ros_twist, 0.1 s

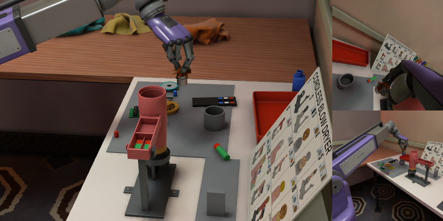R 677 317 220, 6 -3 -100, 93 -36 7, 9, tips 16 37 121, 24 61 122, 7 62 123, -8 29 64, -17 31 56. Base. Camera 1076 -865 795, -31 82 -49, 94 33 -4

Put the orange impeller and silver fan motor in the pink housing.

twist: {linear: {x: -0.009, y: -0.194, z: 0.140}, angular: {x: -0.05, y: 0.05, z: 0.02}}
gripper: {position: 0.000}
thumb: {thumb_x: 0.000, thumb_y: 0.000, thumb_z: 0.000}
index: {index_x: 0.000, index_y: 0.000, index_z: 0.000}
middle: {middle_x: 0.000, middle_y: 0.000, middle_z: 0.000}
ring: {ring_x: 0.000, ring_y: 0.000, ring_z: 0.000}
little: {little_x: 0.000, little_y: 0.000, little_z: 0.000}
cmd_vel: {linear: {x: 0.000, y: 0.000}, angular: {z: 0.00}}
